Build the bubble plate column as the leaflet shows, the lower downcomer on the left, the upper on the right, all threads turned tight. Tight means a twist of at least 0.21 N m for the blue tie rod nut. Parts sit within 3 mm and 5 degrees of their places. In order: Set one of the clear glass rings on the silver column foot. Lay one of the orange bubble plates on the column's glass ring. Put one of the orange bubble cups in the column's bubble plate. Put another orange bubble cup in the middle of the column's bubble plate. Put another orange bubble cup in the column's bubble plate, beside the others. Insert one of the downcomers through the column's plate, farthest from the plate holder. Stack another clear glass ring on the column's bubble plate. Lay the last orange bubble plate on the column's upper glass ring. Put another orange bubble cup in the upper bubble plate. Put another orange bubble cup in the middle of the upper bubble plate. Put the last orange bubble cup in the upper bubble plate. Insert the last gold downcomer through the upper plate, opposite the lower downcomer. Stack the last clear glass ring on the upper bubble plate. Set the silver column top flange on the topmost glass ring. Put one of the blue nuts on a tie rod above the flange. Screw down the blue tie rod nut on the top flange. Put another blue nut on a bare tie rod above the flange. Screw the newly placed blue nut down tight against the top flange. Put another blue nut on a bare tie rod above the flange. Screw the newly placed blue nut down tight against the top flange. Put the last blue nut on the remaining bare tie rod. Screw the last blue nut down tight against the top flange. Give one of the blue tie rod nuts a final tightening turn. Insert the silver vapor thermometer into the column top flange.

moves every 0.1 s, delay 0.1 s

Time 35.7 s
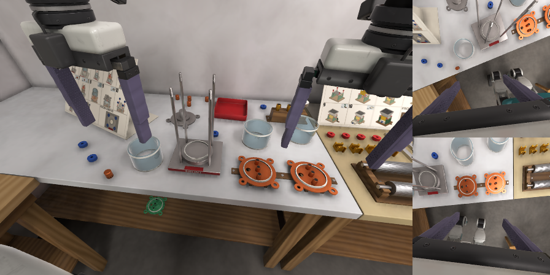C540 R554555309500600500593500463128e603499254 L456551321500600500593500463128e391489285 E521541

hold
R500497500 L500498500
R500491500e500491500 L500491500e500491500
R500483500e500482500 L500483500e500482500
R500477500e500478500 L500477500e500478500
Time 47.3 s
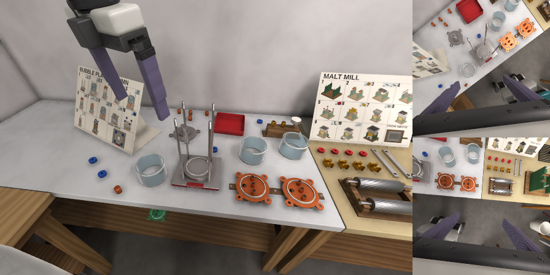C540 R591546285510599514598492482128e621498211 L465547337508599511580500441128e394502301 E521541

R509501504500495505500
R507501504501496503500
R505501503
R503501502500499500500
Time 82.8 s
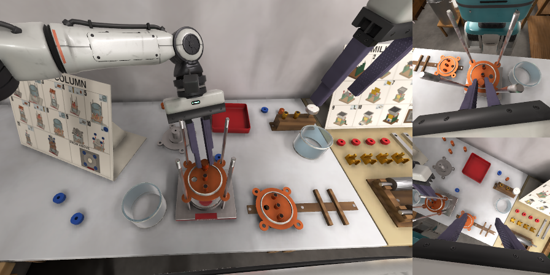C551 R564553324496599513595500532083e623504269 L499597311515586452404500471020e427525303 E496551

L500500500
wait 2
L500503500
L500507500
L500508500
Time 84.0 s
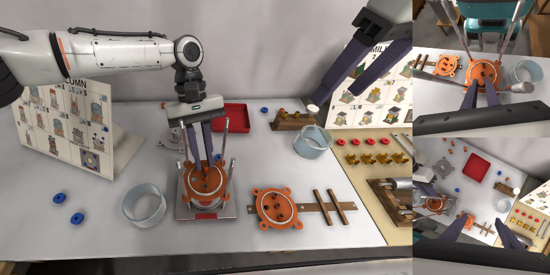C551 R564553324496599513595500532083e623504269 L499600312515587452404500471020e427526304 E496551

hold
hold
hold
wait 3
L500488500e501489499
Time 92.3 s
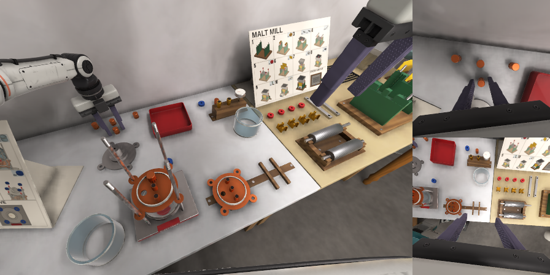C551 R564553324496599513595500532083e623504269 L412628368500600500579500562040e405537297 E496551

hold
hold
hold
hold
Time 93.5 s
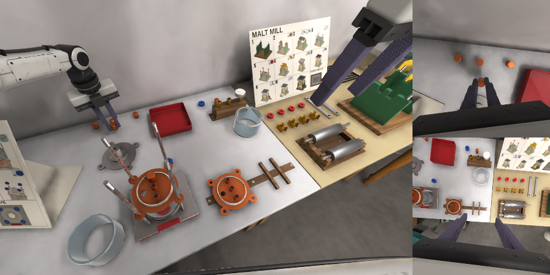C551 R564553324496599513595500532083e623504269 L413618366500600501581500559020e402529295 E496551

L521454474499508500500
L527457467499509500500
L529458463499511500500
L530459463499512500500e488472481
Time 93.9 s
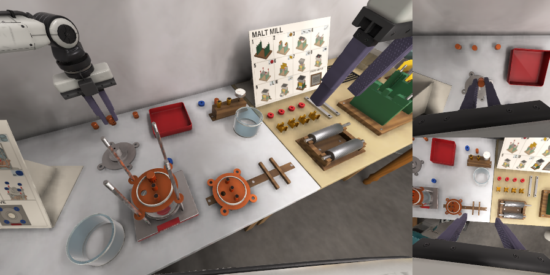C551 R564553324495599513595500532083e623504269 L424598353499600501588500547020e393514286 E496551

L530459463498512499500e493473483
L530460462498512499500
L530460463499512500500
L530459463499511500500
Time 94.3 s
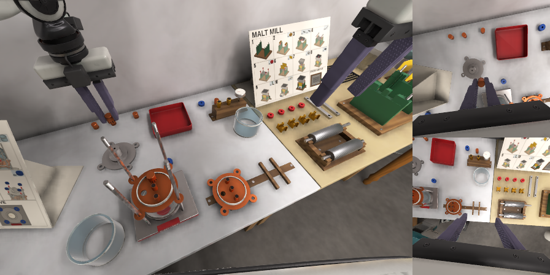C551 R564553324496599513595500532083e623504269 L437580337500600501595500530020e390504278 E496551

L531459463498510500500
L531459463498510500500e506478490
L532460462499508500500e508476489
L532463461499505499500e509478490
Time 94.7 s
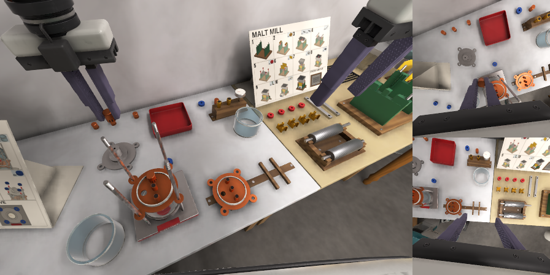C551 R564553324496599513595500532083e623504269 L450562321499600501599500517020e392494273 E496551

L530475463499503499500
L529490466
L525510471499500500500
L521528476
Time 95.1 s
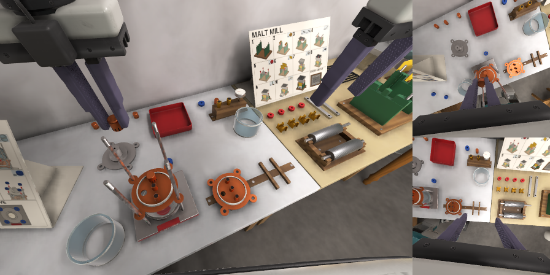C551 R564553324496599513595500532083e623504269 L462558306499600501599501514020e395489272 E496551

L515545482e505506511
L510555487e505511515
L507558492e506515518
L505554495e507516518
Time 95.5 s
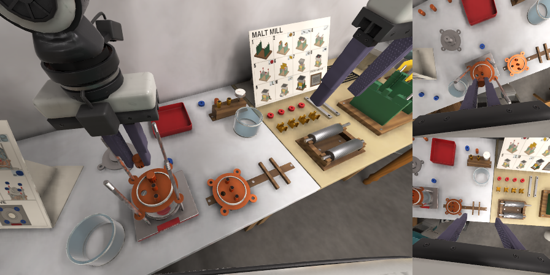C551 R564553324496599513595500532083e623504269 L467581299499600500599501514020e399493278 E496551

L503541497e505513514
L501526499e503509509
L500513500
hold
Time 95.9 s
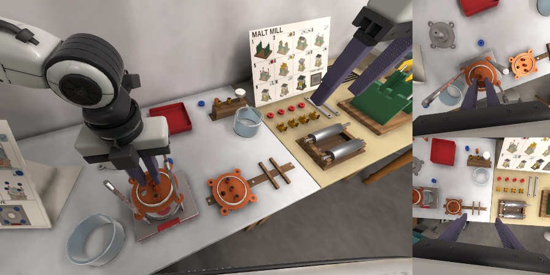C551 R564553324496599513595500532083e623504269 L468594299500600500599500514020e401497283 E496551

hold
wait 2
L499506500
L499511500
L499513500
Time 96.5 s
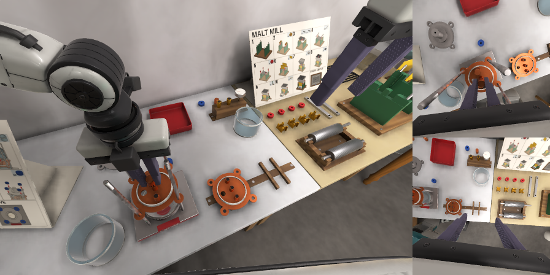C551 R564553324496599513595500532083e623504269 L468595299500600500599500514020e401498284 E496551

L500512500
L500511500
L500510500
L500506500
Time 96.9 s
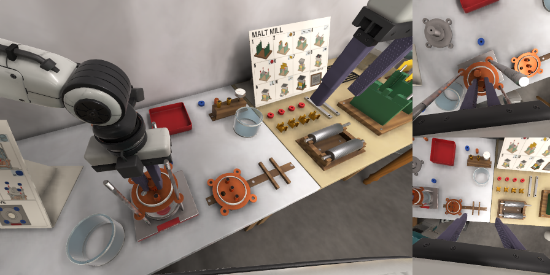C551 R564553324496599513595500532083e623504269 L468601299500600500599500514020e401501286 E496551

L500502500
hold
hold
L500500500500500500510
L500500500500500500509
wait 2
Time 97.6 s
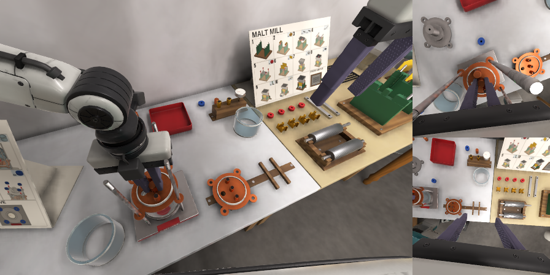C551 R564553324496599513595500532083e623504269 L468602299500600500599500514020e402501286 E496551

hold
hold
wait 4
L500488500
L500474500
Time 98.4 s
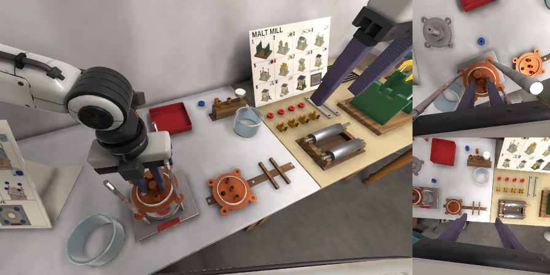C551 R564553324496599513595500532083e623504269 L468601298500600500599500514029e401500285 E496551

L500460500e494482484
L500449500e494479481
L500442501e494480480
L499440502e496482481
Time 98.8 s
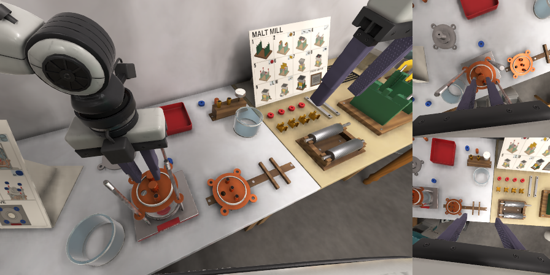C551 R564553324495599513595500532083e623504269 L468582299500600501599500514029e398492277 E496551

L496444509e498486485
L492451518e499490490
L488467527e500497498
L484484534499500500511e501504504
